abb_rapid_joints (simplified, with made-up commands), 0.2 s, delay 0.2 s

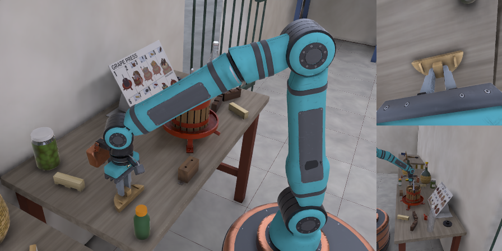R joints -51 7 116 0 57 35, 441 466 36, 0 0 -100, -28 96 0, 21. Camera -298 899 837, 61 -58 -55, -67 -74 4
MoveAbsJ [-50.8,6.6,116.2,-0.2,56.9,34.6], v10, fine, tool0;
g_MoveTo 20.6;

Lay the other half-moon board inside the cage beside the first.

MoveAbsJ [-49.7,4.7,114.4,-0.1,60.7,33.4], v150, fine, tool0;
g_MoveTo 0.0;
